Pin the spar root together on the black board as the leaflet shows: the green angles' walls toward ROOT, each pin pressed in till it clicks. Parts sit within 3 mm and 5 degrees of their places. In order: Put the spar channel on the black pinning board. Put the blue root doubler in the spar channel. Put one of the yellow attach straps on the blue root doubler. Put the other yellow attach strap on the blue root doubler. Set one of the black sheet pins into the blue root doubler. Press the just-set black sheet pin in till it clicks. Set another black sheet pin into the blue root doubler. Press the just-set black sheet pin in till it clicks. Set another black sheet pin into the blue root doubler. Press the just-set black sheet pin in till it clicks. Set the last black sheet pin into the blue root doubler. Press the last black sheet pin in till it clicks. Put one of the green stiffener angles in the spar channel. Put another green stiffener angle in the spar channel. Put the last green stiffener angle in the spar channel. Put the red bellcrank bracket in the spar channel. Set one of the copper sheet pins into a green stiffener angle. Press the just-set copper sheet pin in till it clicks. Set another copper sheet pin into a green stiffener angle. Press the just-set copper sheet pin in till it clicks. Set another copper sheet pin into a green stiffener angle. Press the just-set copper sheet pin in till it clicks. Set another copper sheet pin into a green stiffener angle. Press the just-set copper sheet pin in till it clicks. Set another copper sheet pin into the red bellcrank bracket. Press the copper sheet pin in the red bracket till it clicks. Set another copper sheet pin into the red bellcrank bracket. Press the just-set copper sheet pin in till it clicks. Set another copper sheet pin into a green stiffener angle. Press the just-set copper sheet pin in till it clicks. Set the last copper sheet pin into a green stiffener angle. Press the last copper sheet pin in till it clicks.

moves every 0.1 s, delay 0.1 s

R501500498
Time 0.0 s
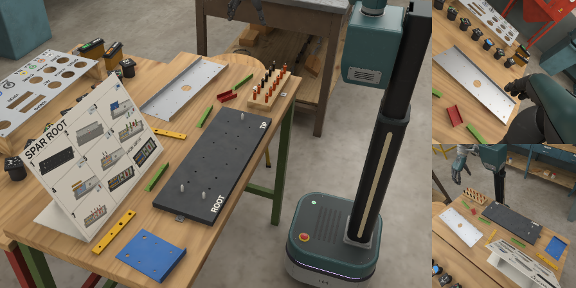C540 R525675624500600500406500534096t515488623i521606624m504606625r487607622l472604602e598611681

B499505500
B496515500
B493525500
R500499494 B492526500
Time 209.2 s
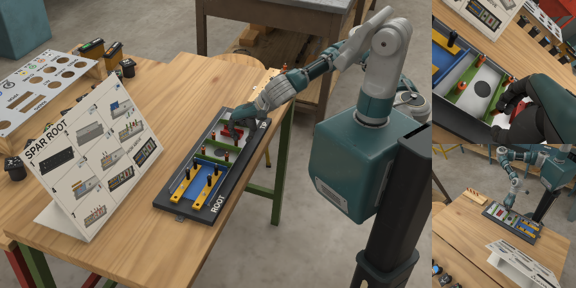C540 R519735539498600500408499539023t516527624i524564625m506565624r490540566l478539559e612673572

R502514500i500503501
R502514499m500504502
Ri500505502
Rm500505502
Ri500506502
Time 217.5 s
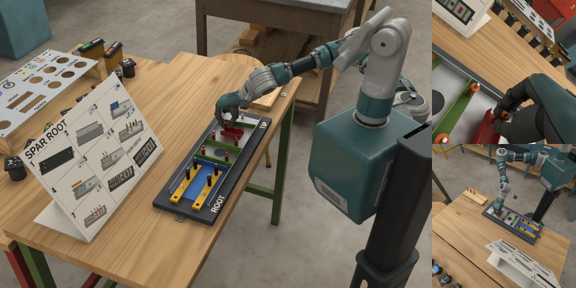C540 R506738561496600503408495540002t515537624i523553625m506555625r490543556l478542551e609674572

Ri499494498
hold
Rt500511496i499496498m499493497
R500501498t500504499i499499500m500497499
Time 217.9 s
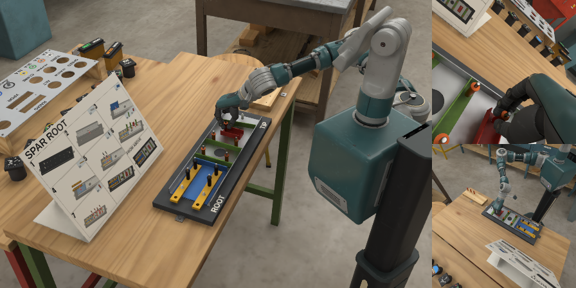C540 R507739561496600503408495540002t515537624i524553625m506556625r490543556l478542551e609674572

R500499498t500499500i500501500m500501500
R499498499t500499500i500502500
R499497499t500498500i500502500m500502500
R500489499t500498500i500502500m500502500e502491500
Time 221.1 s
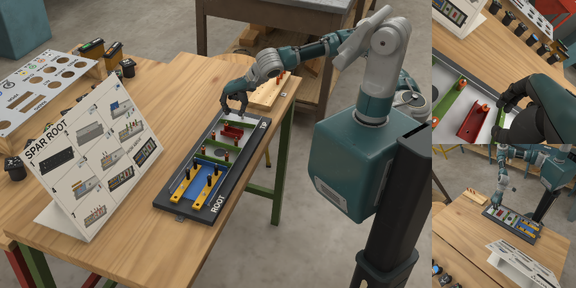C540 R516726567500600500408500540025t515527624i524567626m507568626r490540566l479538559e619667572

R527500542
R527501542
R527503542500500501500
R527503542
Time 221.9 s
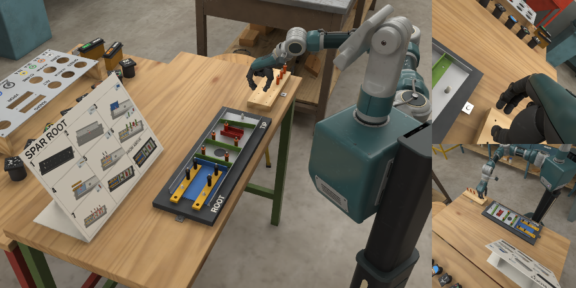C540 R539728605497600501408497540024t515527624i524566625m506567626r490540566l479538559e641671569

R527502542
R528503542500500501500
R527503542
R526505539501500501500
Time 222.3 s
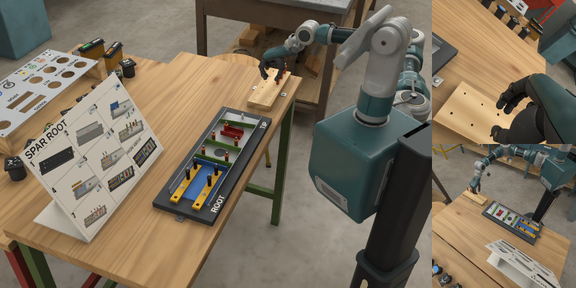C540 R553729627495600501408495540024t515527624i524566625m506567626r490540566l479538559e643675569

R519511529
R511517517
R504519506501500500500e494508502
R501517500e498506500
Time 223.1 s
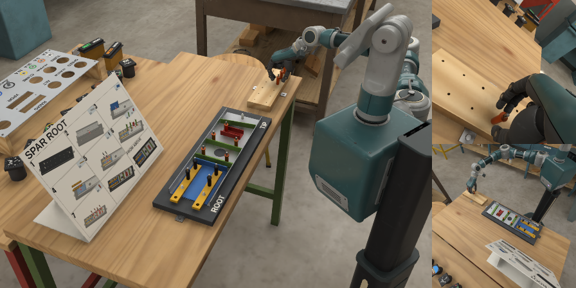C540 R557738634494600502408494540024t515527624i524566625m506567626r490540566l479538559e641680569

Rt500502500i500499500m500496499
Rt500504500i500497500m500494499
Rt500504500m500495500
Rt500504500i500496500m500496500
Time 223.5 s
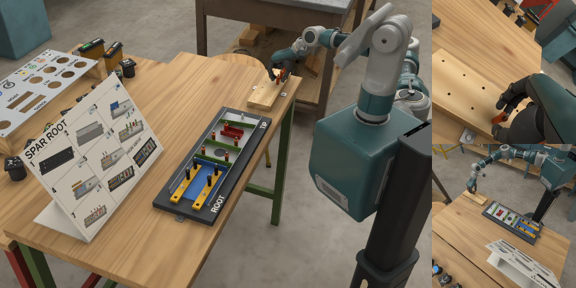C540 R557738634494600502408494540018t515530624i524564625m506562625r490540566l479538559e641680569

Rt500504500i500496500m500496500
Rt500504500m500495500
Rt500504500i500496500m500496500
Rt500504500i500496500m500495500
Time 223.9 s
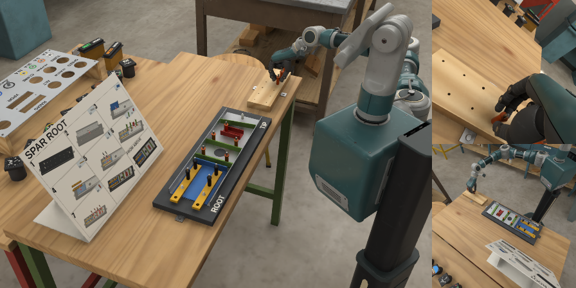C540 R557738634494600502408494540009t515534624i524560625m506557625r490540566l479538559e641680569

Rt500499500i500496500m501500500
Rt500499500i500496500
Ri500496500
Ri500496500
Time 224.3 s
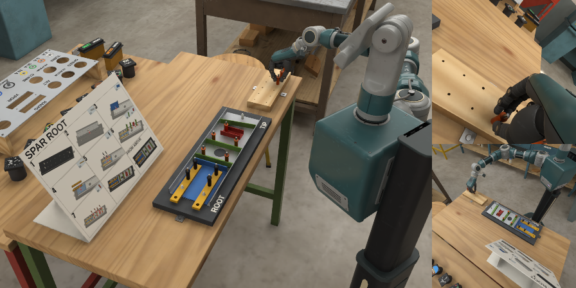C540 R557738634494600502408494540007t515534625i524555625m507557625r490540566l479538559e641680569

Rt500502500i500498500m499499500
Rt501506498m499497499r500500499l500501499
R500496498r500500497l500501498
R500483498t500506498i499498499m500497499
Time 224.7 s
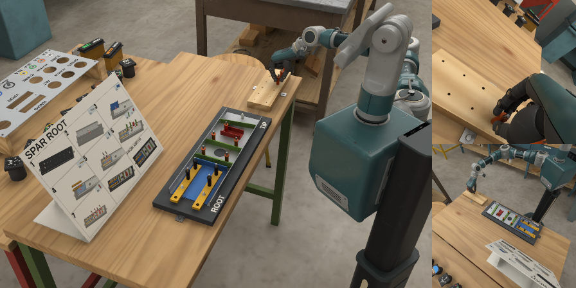C540 R557738634495600502408494540005t515535624i524554626m506556625r490541565l479539558e642679569

R497470494r500500497l500500498
R489473479500503500500t500504499r500500497l500501498
R481484463500506500500r500501498
R477493455500507500500e505486498
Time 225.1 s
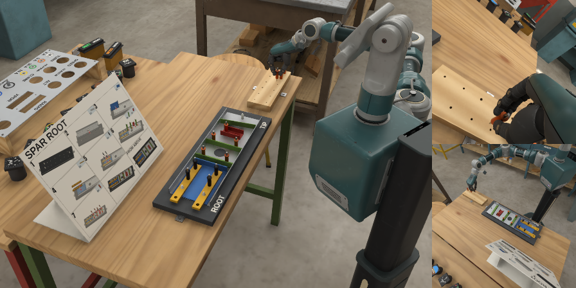C540 R553729626495600502410494544005t515535624i524554625m506556625r490541562l478540556e645675568

R476497454500507500500e502488499
R476498453500508500500e498491500
R475498453500508500500
R475499453500507500500
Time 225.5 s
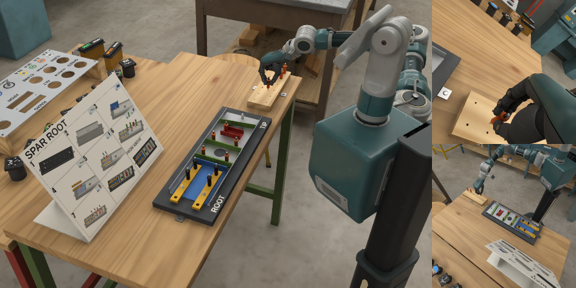C540 R543728606495600503416494553005t515535624i524554625m506556625r490541561l478540555e644670568

R475498453499507500500
R475499452499508500500
R476499453500508500500
R476499453500508500500e471495505
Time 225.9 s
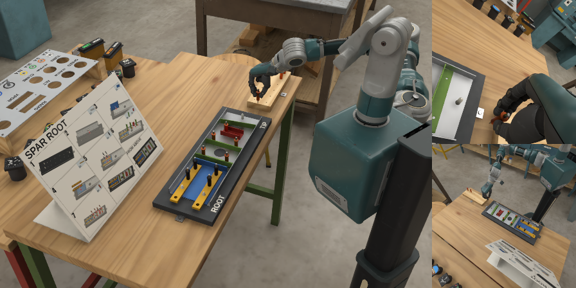C540 R532728586496600503422495562005t515535624i524554625m506556625r490541561l478540555e636669570

R476498453500508500500
R475498453500507500500
R475499453499507500500
R478503456499507500500
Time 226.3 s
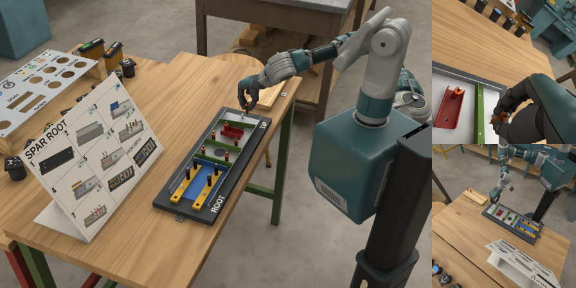C540 R522727566496600503429495570005t515535624i524554625m506556625r490541561l478540555e620667572

R481508462500506500500e462500499
R489515477
R496519491
R501513499
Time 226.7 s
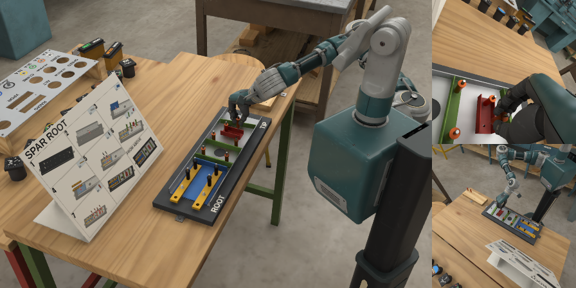C540 R516733556497600503433495574005t515535624i524554625m506556625r490541561l478540555e608670572

R501504500
hold
hold
R499502498502501500500
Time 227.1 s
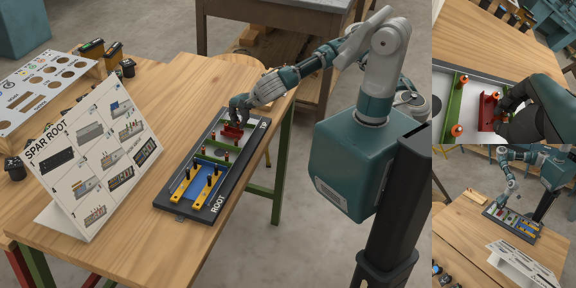C540 R517735556496600503433495574005t515535624i524554625m506556625r490541561l478540555e609670572

R498505497504501500500
R499506497
R500504498
R500502500
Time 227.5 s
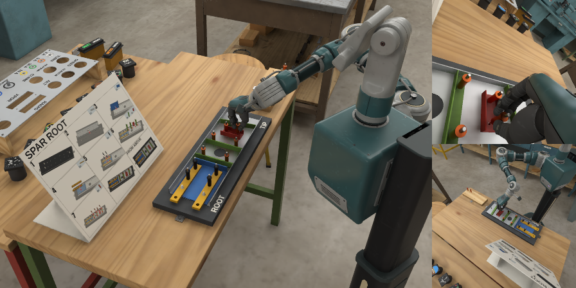C540 R516737556496600507434493575005t515535624i524554625m506556625r490541561l478540555e607672572

R500501500
hold
R500500499
hold
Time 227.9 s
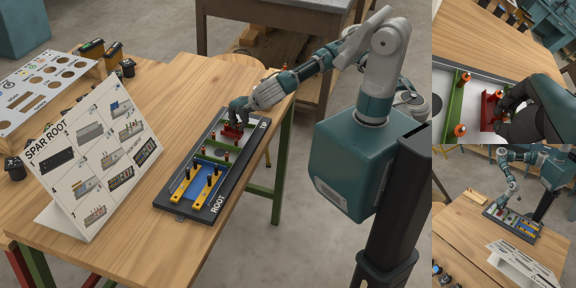C540 R516737556496600507434493575005t515535624i524554625m506556625r490541561l478540555e607672572

hold
R500500498
R500501498t501508498i499495498m500495498r500500499l501500499
R500502498t501511497i499494497m500494497r500500497l501500498
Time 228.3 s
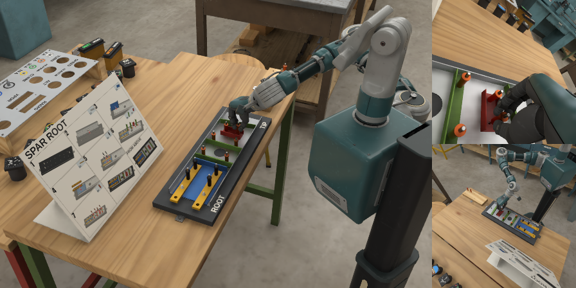C540 R517737556496600507434493575004t515536624i523554625m506556625r490541561l478540555e607672572

R500503498t501512497
R500504498i499495498m499494497r500501497l500501498
R500506499t501512496l500501498
R500507499t501514496i498494498m499493497r500501498
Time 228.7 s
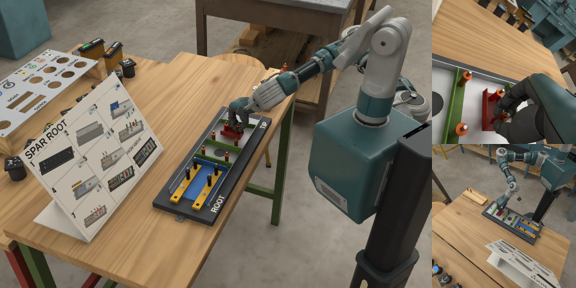C540 R517739556496600507434492575003t515537624i524553625m506555625r490542558l478541553e607673572

Rt502515495i498493497m500492496r500501498l500501498
Rt502515495i498492497
Rm500491496
R500503498
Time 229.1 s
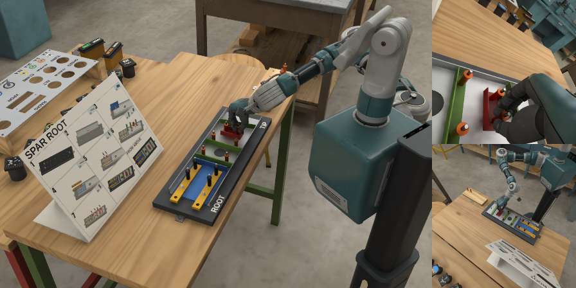C540 R517739556496600507434492575002t515537624i524553625m506555625r490543556l478542551e607673572

Rt501511496i498494498m499493497
R500501498t500504499i499498499m500498499
R500500499t500499500i500501500m500501500
R500499499t500499500i500501500
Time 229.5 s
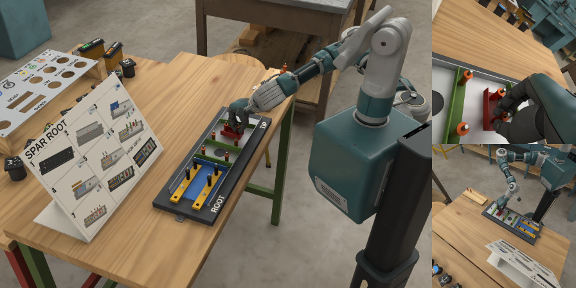C540 R517739556496600507434493575005t515536624i524554625m506557625r490543556l478542551e607673572

R500497499t500498500i500502500m500502500
R500490499t500498500i500503500m500502500
R500482498t500495500i500508500m500506500r500499502l500499501
R501479497497500498500t500492500i500512500m500509500r500497503l501497503e502485499
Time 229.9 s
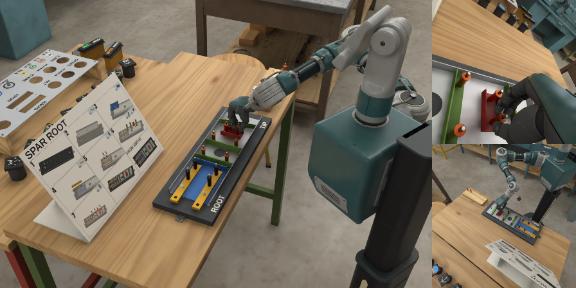C540 R517735556496600507434493574011t515532625i524558625m506560625r490542556l478542551e607672572

R503482495493500496500i500509500r500498506l501498505
R506489492494500497500t500497500m500504500r500499504l500499503
R508496490r500500503l500501504
R506503493r500500502l500499504
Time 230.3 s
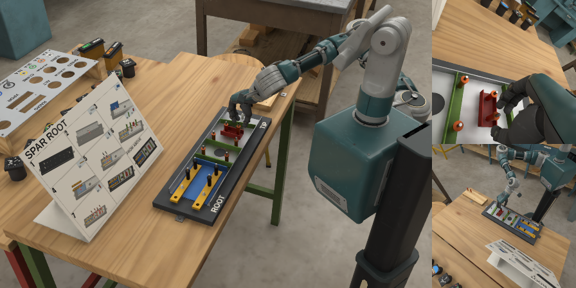C540 R519730553500600499434501575025t515527624i524567625m506567625r490540562l478540555e609668572

R501506496r500500502l501499504
R500508498r500500502
R500508499r500500502
R500508499r500500502
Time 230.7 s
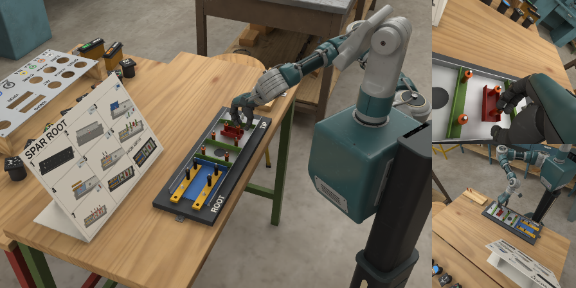C540 R520733553500600499433500575024t515527624i524566625m506567625r490540564l479539559e609669572

R501508499
R501508499
R501510498i500500501m500500501
R501512498
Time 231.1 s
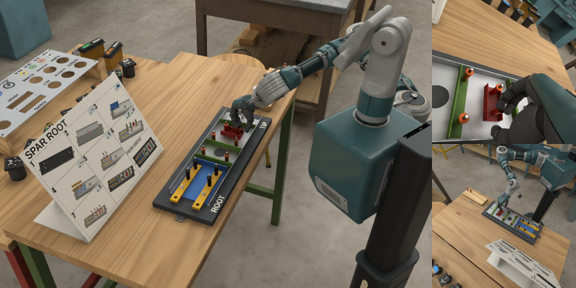C540 R520735553499600500433499575023t515527624i524565625m506565624r490540566l479539559e609671572

R502513499
R502511499i500502501m500502501
Ri500504501
Rm501504502
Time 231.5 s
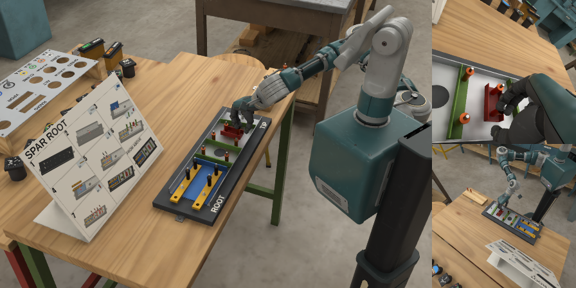C540 R520736553498600501433498575022t515527624i523564625m506564624r490540566l479539559e609672572

Ri500505502
Rm501504502
R502509497i500505502m501505502e499499500
R501504497i500506502
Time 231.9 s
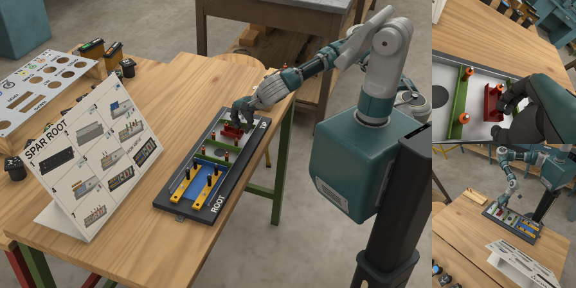C540 R520736553498600501434498575023t515527624i523565625m506565625r490540566l479539559e609671572

R500497497
R499490498m500504501
R499483500
R504477508i500500499m500501500
